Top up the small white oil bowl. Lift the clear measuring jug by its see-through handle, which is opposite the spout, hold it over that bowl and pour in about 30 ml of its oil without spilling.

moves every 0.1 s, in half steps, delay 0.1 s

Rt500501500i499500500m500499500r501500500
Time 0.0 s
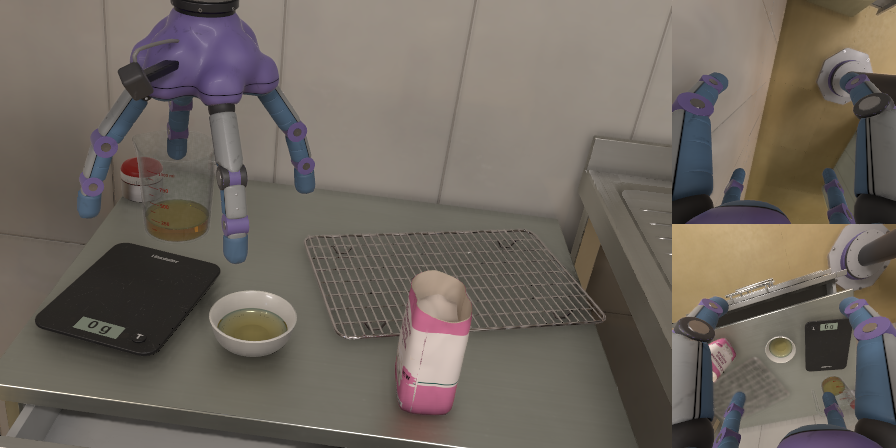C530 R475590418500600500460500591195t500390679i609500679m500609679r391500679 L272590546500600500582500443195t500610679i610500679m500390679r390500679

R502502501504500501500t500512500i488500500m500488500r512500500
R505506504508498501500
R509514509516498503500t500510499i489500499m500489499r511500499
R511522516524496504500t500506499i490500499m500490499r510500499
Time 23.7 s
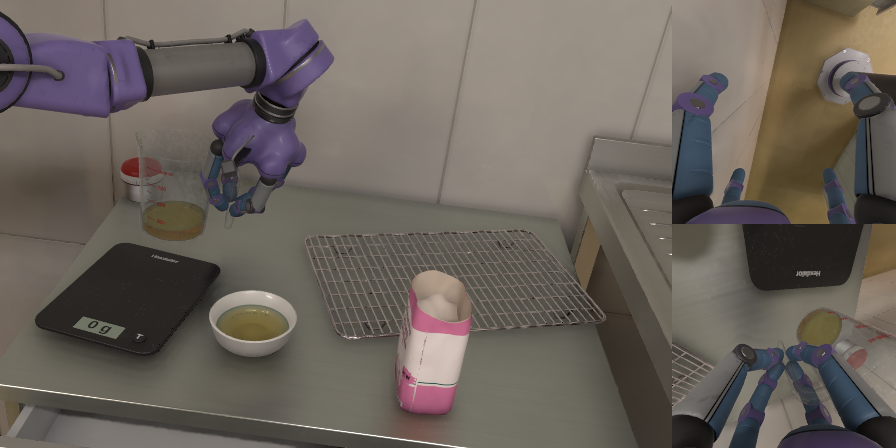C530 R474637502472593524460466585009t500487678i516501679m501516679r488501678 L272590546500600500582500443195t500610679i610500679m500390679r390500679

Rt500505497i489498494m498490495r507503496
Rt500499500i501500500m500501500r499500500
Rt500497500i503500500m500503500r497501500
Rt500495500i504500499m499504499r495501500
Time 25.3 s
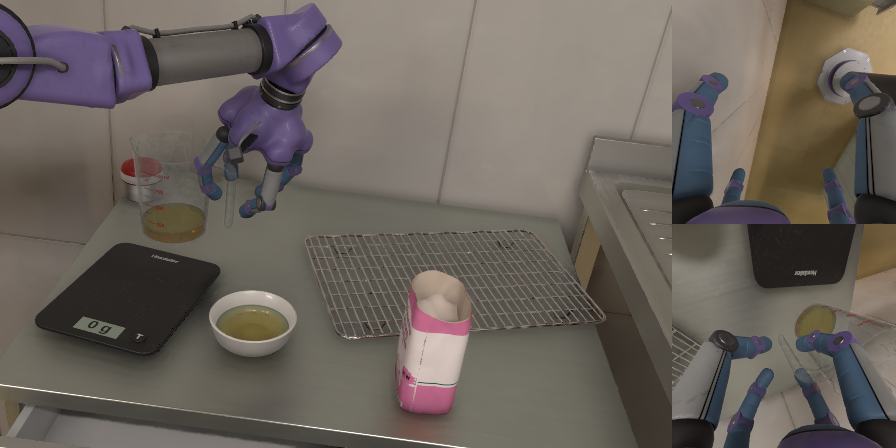C530 R477630501471593524460465585054t500463679i537500679m500537679r463500679 L272590546500600500582500443195t500610679i610500679m500390679r390500679

R522428492
R520428492
R516428495
R515428494
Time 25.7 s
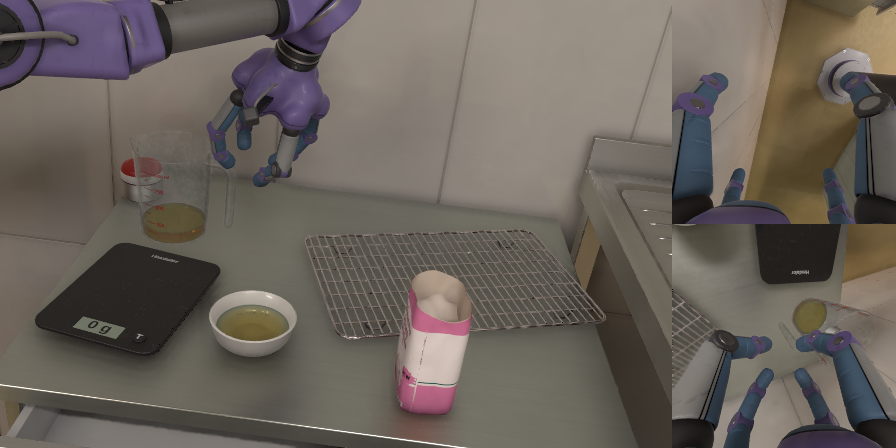C530 R481615500472593525460465585054t500463679i537500679m500537679r463501679 L272590546500600500582500443195t500610679i610500679m500390679r390500679

R515428494
R515430492
R512440496
R509454497
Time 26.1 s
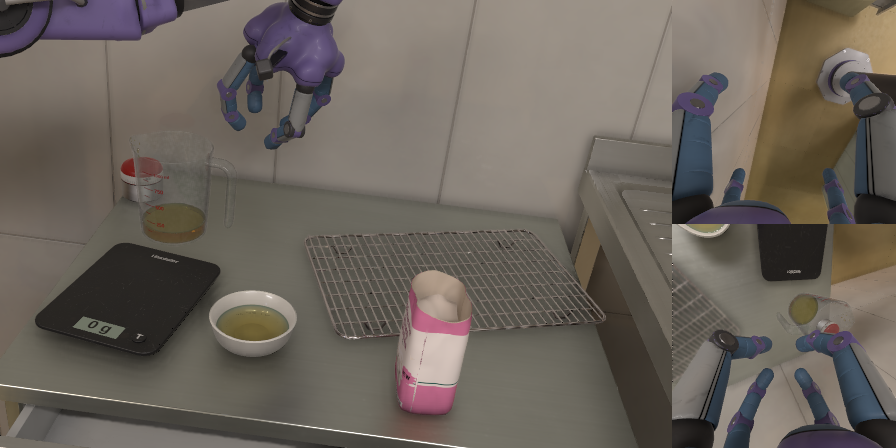C530 R484600498471593524460465585054t500463679i537500679m500537679r463500679 L272590546500600500582500443195t500610679i610500679m500390679r390500679

R505474497
hold
hold
hold
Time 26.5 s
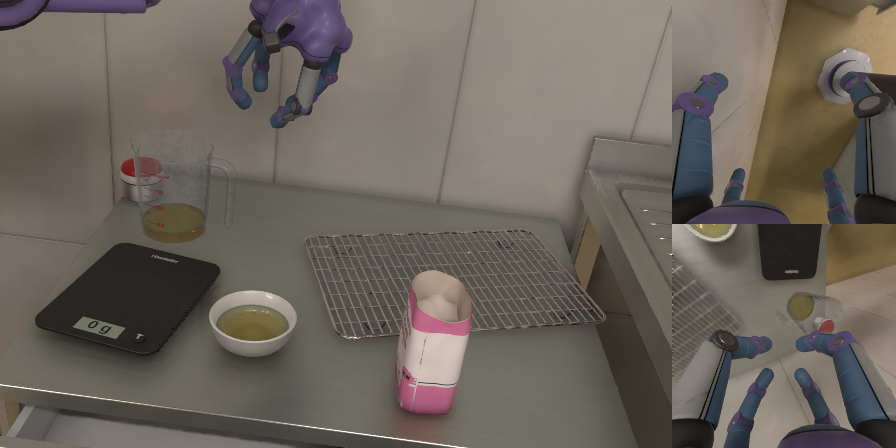C530 R486594498471593524460465585054t500463679i537500679m500537679r463500679 L272590546500600500582500443195t500610679i610500679m500390679r390500679

hold
hold
hold
hold
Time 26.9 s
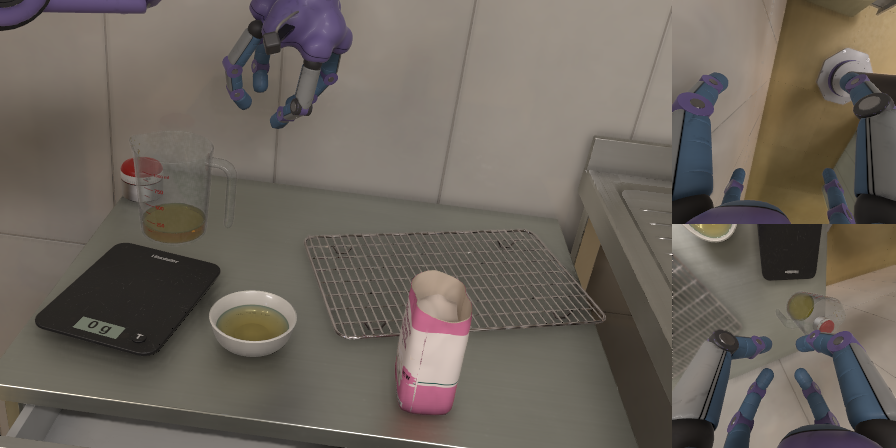C530 R486594498471593524460465585054t500463679i537500679m500537679r463500679 L272590546500600500582500443195t500610679i610500679m500390679r390500679

hold
hold
hold
hold
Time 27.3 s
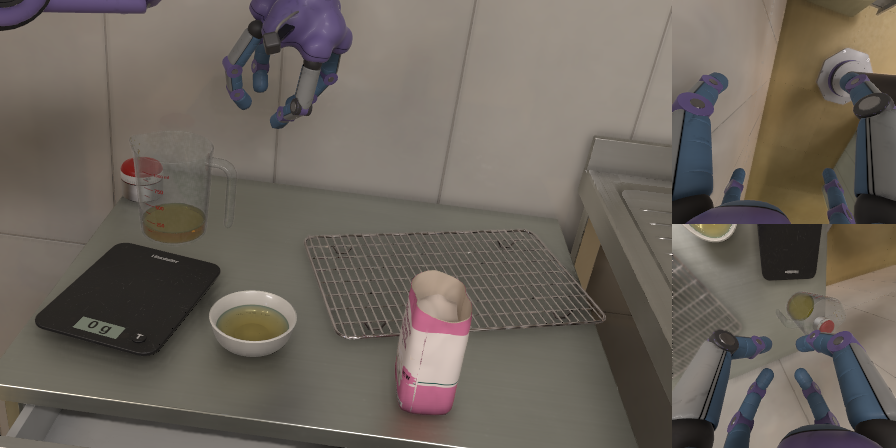C530 R486594498471593524460465585054t500463679i537500679m500537679r463500679 L272590546500600500582500443195t500610679i610500679m500390679r390500679

hold
hold
hold
hold
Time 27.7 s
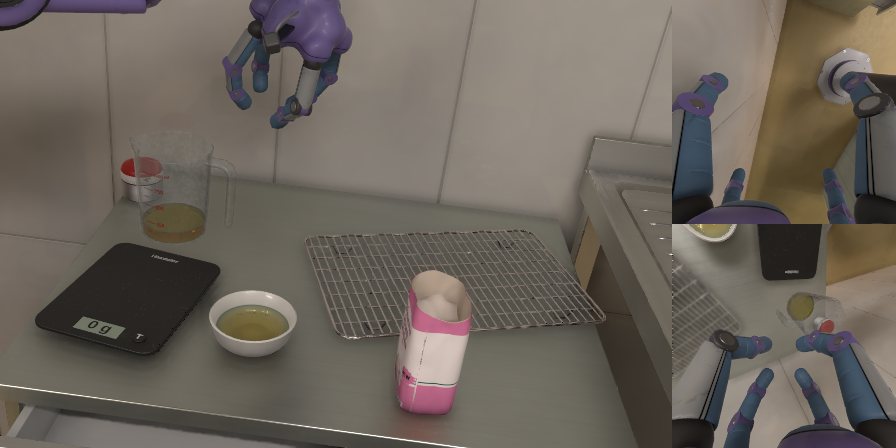C530 R486594498471593524460465585054t500463679i537500679m500537679r463501679 L272590546500600500582500443195t500610679i610500679m500390679r390500679

done
